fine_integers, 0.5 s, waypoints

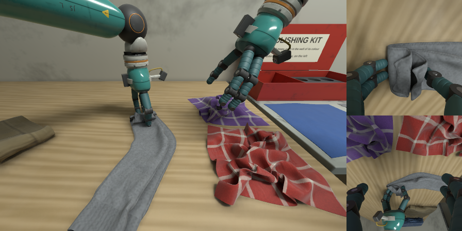R 484 -110 948, -1 48 -88, -100 0 1, 125, tips 0 -72 146, 12 71 146, -12 71 147. L 526 90 840, -6 -2 -100, -89 -45 6, 56, tips 0 37 146, 12 -36 147, -12 -35 147. Base. Head 0 33. Camera 197 0 1055, 84 0 -54, 0 -100 0
48360,-10980,94826,-19462,19486,5000,12523,0,-7180,14580,1151,7053,14639,-1152,7054,14660,52650,9031,83951,26355,-16158,-653,5578,0,3719,14567,1152,-3591,14679,-1151,-3546,14652,0,0,0,-5,5757

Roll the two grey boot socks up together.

48360,-10980,94824,-19463,19486,5001,12506,0,-7202,14515,1151,7106,14670,-1152,7045,14668,52649,9032,83751,26356,-16159,-653,4517,0,3224,14567,1151,-3062,14655,-1151,-3046,14652,-1,0,0,4,5757
